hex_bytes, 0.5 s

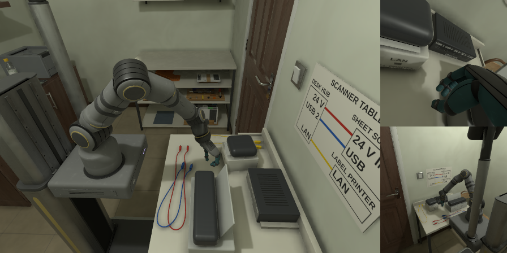R 71 627 604, -13 98 11, 74 17 -65, 16, tips 12 25 104, 20 54 105, 5 54 105. Base. Camera 1494, -1 59 81, 100 2 0

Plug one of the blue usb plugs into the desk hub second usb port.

7545A99589C87AE445CDA800800800800800800800800800800800800
